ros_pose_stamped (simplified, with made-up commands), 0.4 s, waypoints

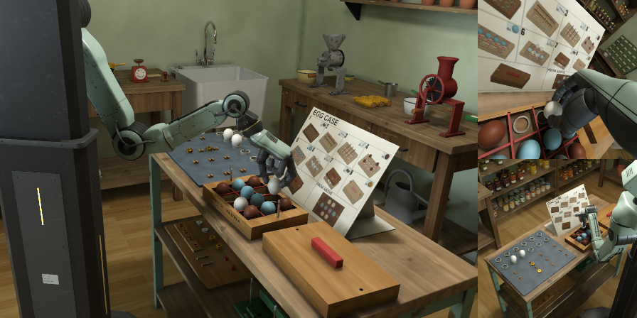R 55 -616 104, 0 0 -100, -19 -98 0, 30, tips 20 33 148, 31 82 149, 8 81 149, -14 51 68. Base. Camera -1223 -587 674, 93 6 -37, 8 -100 4
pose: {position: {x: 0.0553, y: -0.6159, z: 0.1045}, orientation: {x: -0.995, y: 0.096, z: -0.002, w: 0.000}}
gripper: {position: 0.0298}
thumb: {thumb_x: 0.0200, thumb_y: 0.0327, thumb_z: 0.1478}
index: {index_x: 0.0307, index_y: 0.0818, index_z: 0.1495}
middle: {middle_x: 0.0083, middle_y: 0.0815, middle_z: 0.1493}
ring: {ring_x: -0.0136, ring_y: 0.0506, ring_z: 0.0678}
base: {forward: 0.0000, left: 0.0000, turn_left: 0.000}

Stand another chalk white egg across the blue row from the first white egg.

pose: {position: {x: 0.0554, y: -0.6162, z: 0.0994}, orientation: {x: -0.995, y: 0.097, z: 0.000, w: -0.001}}
gripper: {position: 0.0154}
thumb: {thumb_x: 0.0210, thumb_y: 0.0446, thumb_z: 0.1449}
index: {index_x: 0.0296, index_y: 0.0746, index_z: 0.1478}
middle: {middle_x: 0.0082, middle_y: 0.0763, middle_z: 0.1476}
ring: {ring_x: -0.0136, ring_y: 0.0506, ring_z: 0.0677}
base: {forward: 0.0002, left: 0.0001, turn_left: 0.000}
